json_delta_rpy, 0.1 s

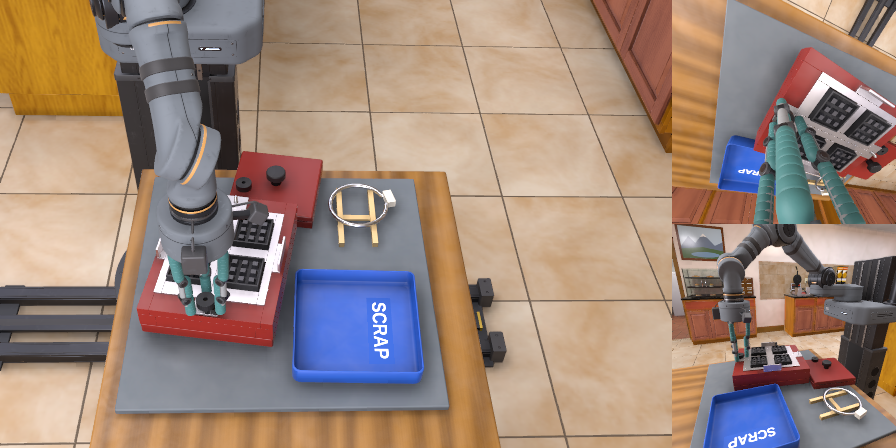R 631 123 953, 0 0 -100, -47 -88 0, 35. Base. Camera 1354 245 1895, -68 6 -73, 4 100 5

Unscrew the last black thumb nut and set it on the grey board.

{"arm": {"rotation": {"roll": 0.1, "pitch": 0.0, "yaw": -11.9}}}
